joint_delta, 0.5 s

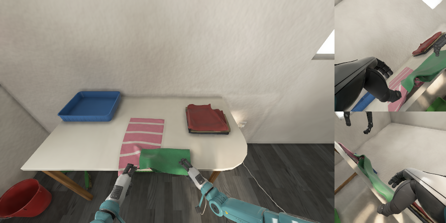R joints 20 24 -78 54 -126 -49 169, 419 -92 5, 63 44 -64, 52 36 77, 66, tips 15 6 125, 21 87 125, 4 87 125. L joints -31 17 -20 114 -85 -15 91, 336 155 117, 63 -11 -77, -76 14 -64, 51, tips 14 -14 124, 21 -80 125, 4 -80 125. Torso joints 448. Base. Head 0 42. Camera 113 0 712, 74 0 -67, 0 -100 0

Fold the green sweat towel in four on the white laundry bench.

R503522506546511532482481t501510500i500492500m500496500 L500500500500500500501501t500500500i500500500m500500500 B500500500
